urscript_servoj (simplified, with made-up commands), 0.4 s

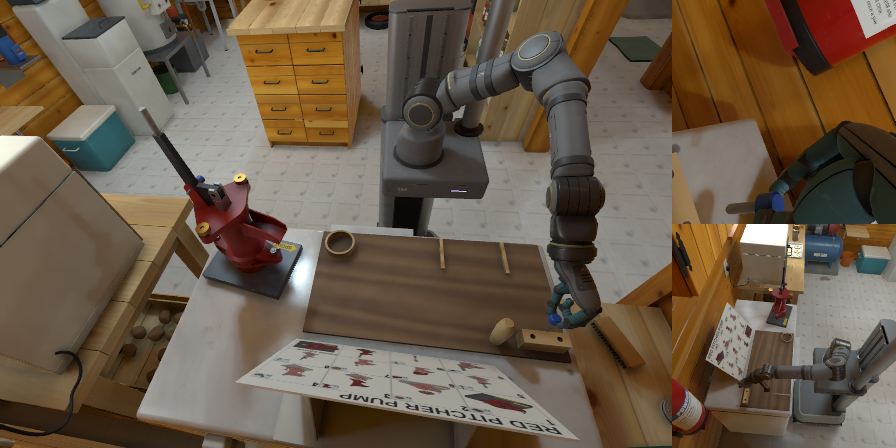R joints 105 -55 110 92 67 29 -38, 579 221 146, 18 -19 -97, 93 34 11, 6, tips 13 26 104, 13 51 105, 6 37 53. Torso joints 579. Base. Camera 846 -90 722, -61 -15 -78, -13 99 -9
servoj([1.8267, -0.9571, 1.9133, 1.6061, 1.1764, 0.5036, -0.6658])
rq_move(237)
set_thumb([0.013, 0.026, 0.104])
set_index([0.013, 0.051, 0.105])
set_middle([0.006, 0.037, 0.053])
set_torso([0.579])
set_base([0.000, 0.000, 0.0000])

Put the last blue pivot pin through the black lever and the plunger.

servoj([1.6867, -0.7972, 1.6563, 1.9133, 1.2317, 0.2938, -0.5605])
rq_move(255)
set_thumb([0.015, 0.045, 0.097])
set_index([0.016, 0.032, 0.097])
